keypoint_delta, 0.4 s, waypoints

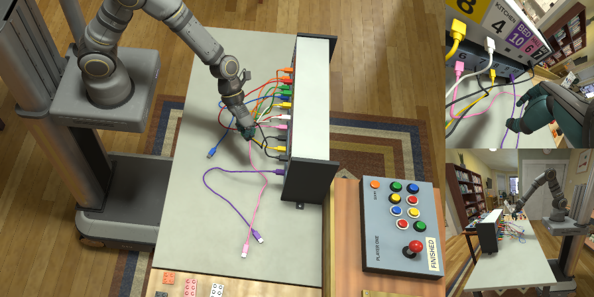R 66 1112 725, -5 100 -4, 54 -1 -84, 17, tips 13 19 105, 13 60 105, 6 37 62. Base. Camera 1262, 0 86 52, 100 0 0

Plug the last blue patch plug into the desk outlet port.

R495541543434467402446467425t500500500i500500500m500499499 B500500500
